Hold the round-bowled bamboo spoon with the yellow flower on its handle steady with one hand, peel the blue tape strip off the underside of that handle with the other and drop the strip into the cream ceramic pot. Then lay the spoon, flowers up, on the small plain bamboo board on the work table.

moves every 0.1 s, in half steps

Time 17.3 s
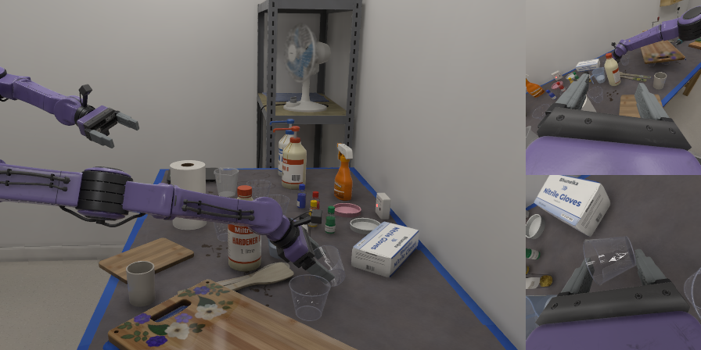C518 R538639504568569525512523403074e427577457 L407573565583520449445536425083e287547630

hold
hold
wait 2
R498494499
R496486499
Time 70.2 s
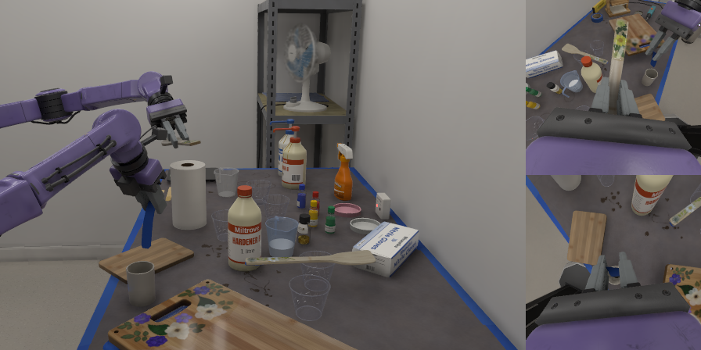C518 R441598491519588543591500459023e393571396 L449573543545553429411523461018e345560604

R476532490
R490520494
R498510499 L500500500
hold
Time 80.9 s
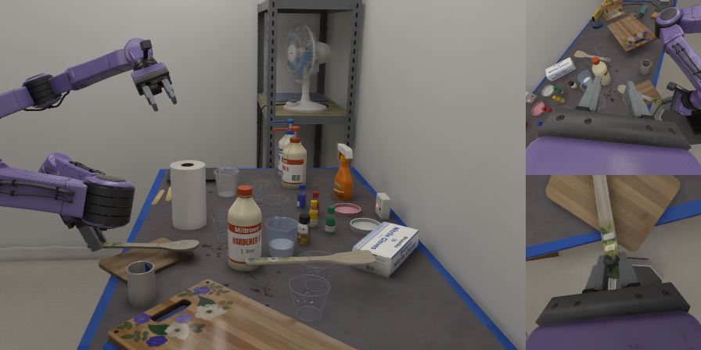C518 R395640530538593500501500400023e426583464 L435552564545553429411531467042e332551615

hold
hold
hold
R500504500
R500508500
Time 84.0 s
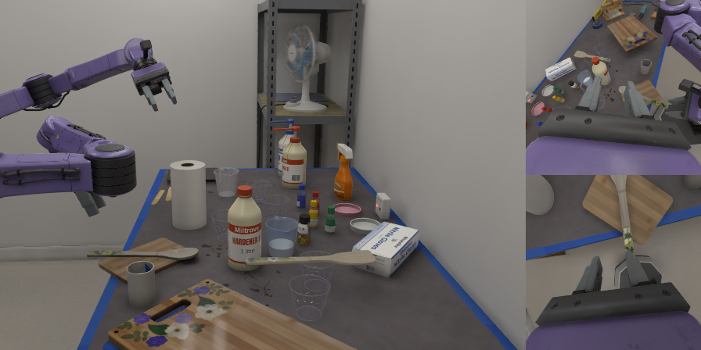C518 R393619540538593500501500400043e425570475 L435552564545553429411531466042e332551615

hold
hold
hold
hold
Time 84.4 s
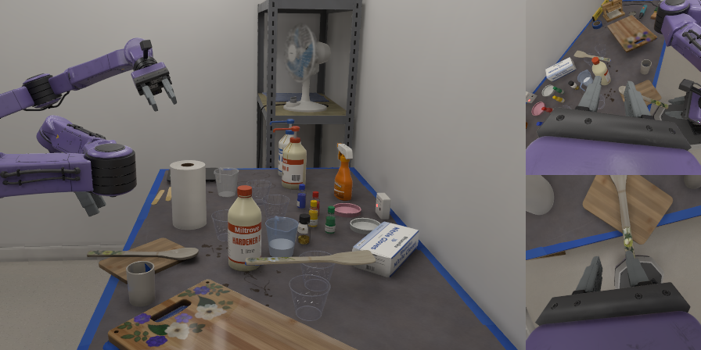C518 R393618540538593500501500400043e425570475 L435552564545553429411531466042e332551615

hold
hold
hold
hold
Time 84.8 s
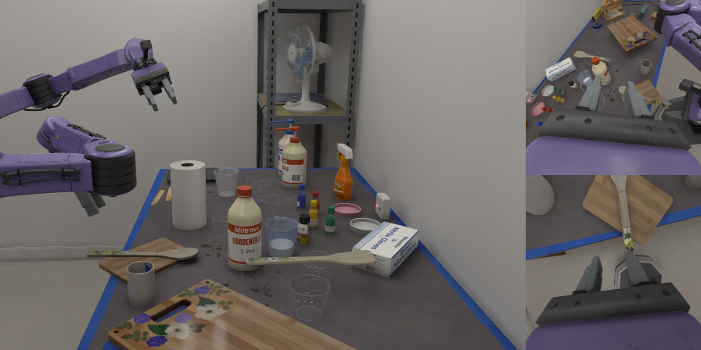C518 R393619540538593500501500400043e425570475 L435552564545553429411531466042e332551615

done
